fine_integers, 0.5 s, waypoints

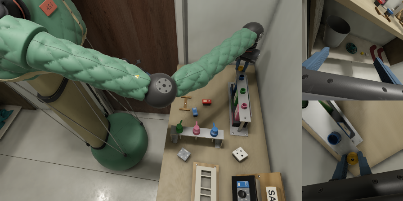R 918 35 944, 0 0 -100, -85 53 0, 25. L 397 130 756, 79 -43 -44, -31 -89 33, 110. Base. Camera 640 -683 1693, -19 57 -80, 98 8 -17
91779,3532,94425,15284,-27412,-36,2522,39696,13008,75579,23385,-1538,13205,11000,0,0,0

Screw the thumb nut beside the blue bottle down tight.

91780,3682,94439,23177,-21130,-29,3822,39702,13013,75576,23397,-1547,13206,11000,-1,17,2
